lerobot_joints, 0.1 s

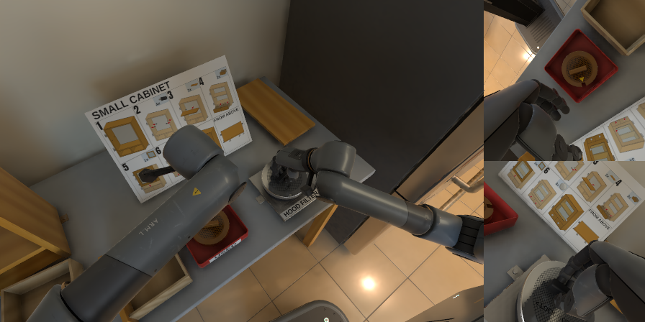R joints 17 23 -42 113 9 -73 31, 532 -31 68, 6 2 -100, 92 39 6, 11, tips 15 32 123, 25 59 125, 6 60 125, -14 63 121. L joints 49 77 -50 131 75 -71 -106, 550 189 208, 81 -6 -59, 58 27 77, 52, tips 16 -12 124, 27 -80 125, 6 -81 125, -16 -81 121. Torso joints 670. Base. Camera 194 233 745, 53 -21 -82, -38 -92 -1
{"right_j1.pos": 16.9, "right_j2.pos": 22.8, "right_j3.pos": -41.7, "right_j4.pos": 113.0, "right_j5.pos": 8.9, "right_j6.pos": -72.8, "right_j7.pos": 30.8, "right_grip.pos": 12, "right_thumb_x.pos": 15.0, "right_thumb_y.pos": 32.1, "right_thumb_z.pos": 123.3, "right_index_x.pos": 24.6, "right_index_y.pos": 59.4, "right_index_z.pos": 124.8, "right_middle_x.pos": 5.6, "right_middle_y.pos": 60.5, "right_middle_z.pos": 125.4, "right_ring_x.pos": -14.0, "right_ring_y.pos": 62.7, "right_ring_z.pos": 121.2, "left_j1.pos": 49.3, "left_j2.pos": 77.2, "left_j3.pos": -50.1, "left_j4.pos": 131.1, "left_j5.pos": 74.7, "left_j6.pos": -70.6, "left_j7.pos": -105.9, "left_grip.pos": 54, "left_thumb_x.pos": 16.4, "left_thumb_y.pos": -12.3, "left_thumb_z.pos": 123.6, "left_index_x.pos": 26.6, "left_index_y.pos": -80.5, "left_index_z.pos": 124.8, "left_middle_x.pos": 5.6, "left_middle_y.pos": -80.7, "left_middle_z.pos": 124.8, "left_ring_x.pos": -15.6, "left_ring_y.pos": -81.0, "left_ring_z.pos": 120.7, "t1.pos": 670.0, "forward.pos": 0.0, "left.pos": 0.0, "turn_left.pos": 0.0}

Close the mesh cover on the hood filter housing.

{"right_j1.pos": 17.0, "right_j2.pos": 23.6, "right_j3.pos": -41.4, "right_j4.pos": 113.6, "right_j5.pos": 10.7, "right_j6.pos": -72.2, "right_j7.pos": 29.0, "right_grip.pos": 17, "right_thumb_x.pos": 14.6, "right_thumb_y.pos": 27.2, "right_thumb_z.pos": 123.3, "right_index_x.pos": 24.6, "right_index_y.pos": 62.4, "right_index_z.pos": 124.9, "right_middle_x.pos": 5.6, "right_middle_y.pos": 64.5, "right_middle_z.pos": 125.4, "right_ring_x.pos": -14.5, "right_ring_y.pos": 67.2, "right_ring_z.pos": 121.3, "left_j1.pos": 49.3, "left_j2.pos": 77.3, "left_j3.pos": -50.1, "left_j4.pos": 131.1, "left_j5.pos": 74.7, "left_j6.pos": -70.7, "left_j7.pos": -105.9, "left_grip.pos": 54, "left_thumb_x.pos": 16.5, "left_thumb_y.pos": -12.1, "left_thumb_z.pos": 123.6, "left_index_x.pos": 27.0, "left_index_y.pos": -80.6, "left_index_z.pos": 124.8, "left_middle_x.pos": 5.6, "left_middle_y.pos": -80.8, "left_middle_z.pos": 124.8, "left_ring_x.pos": -16.1, "left_ring_y.pos": -81.2, "left_ring_z.pos": 120.8, "t1.pos": 669.9, "forward.pos": 0.0, "left.pos": 0.0, "turn_left.pos": 0.0}
